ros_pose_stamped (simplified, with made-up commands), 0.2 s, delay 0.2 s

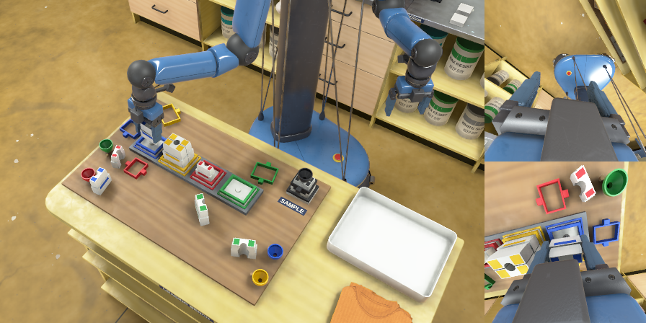R 197 -605 94, 4 -8 -100, -79 -62 2, 60. L 330 171 107, 0 0 -100, -19 -98 0, 94. Base. Camera 1173 -580 1188, -58 16 -80, 27 96 0
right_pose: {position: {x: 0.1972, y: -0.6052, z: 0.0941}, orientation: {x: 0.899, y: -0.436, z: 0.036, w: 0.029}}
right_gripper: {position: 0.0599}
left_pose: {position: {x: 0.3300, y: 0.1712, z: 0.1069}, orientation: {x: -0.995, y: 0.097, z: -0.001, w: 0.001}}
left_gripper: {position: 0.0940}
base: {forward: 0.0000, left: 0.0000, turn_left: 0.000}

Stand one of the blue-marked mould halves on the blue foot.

right_pose: {position: {x: 0.2028, y: -0.6147, z: 0.0845}, orientation: {x: 0.909, y: -0.415, z: 0.047, w: 0.023}}
right_gripper: {position: 0.0539}
left_pose: {position: {x: 0.3299, y: 0.1717, z: 0.1068}, orientation: {x: -0.995, y: 0.097, z: -0.001, w: 0.001}}
